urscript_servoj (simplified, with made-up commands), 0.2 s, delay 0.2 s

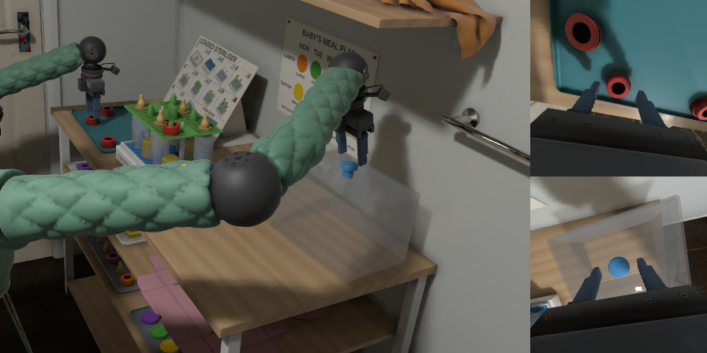R joints 107 30 -92 81 -86 87 -143, 930 -104 244, 25 6 -97, 24 -97 0, 64. L joints -45 64 65 119 81 -113 18, 405 743 47, 0 0 -100, 22 -98 0, 64. Torso joints 475. Camera 256 -1306 798, 33 85 -42, 94 -31 10
right: servoj([1.8682, 0.5289, -1.6059, 1.4161, -1.4997, 1.5099, -2.4902])
right: rq_move(108)
left: servoj([-0.7819, 1.1188, 1.1354, 2.0705, 1.4132, -1.9742, 0.3100])
left: rq_move(105)
set_torso([0.475])

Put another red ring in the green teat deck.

left: servoj([-0.7876, 1.1009, 1.1055, 2.0743, 1.3880, -1.9442, 0.3008])
